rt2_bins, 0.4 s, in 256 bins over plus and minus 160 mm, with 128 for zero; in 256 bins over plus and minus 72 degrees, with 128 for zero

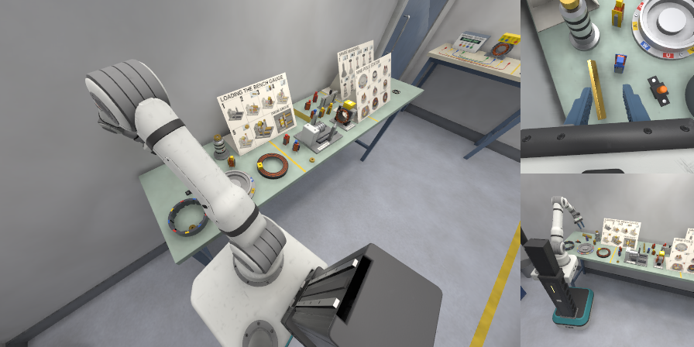R 593 -77 146, -29 -50 -81, -86 50 0, 42. Base. Head -49 53. Camera -28 93 680, 39 -46 -79, -76 -65 0

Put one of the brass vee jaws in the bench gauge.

0 133 121 105 126 129 132 159 128 128 128 128 128
